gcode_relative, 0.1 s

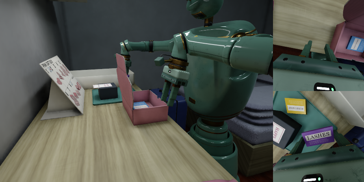R 468 -390 108, 10 -7 -99, -60 -80 0, 93. L 418 216 140, 25 -1 -97, 1 -100 1, 44. Base. Camera 673 726 355, -25 -92 -30, -96 26 -1

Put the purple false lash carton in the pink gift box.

T1 G91 G1 X-0.5 Y2.7 Z1.5 A0.0 B0.0 C1.0 S88.0
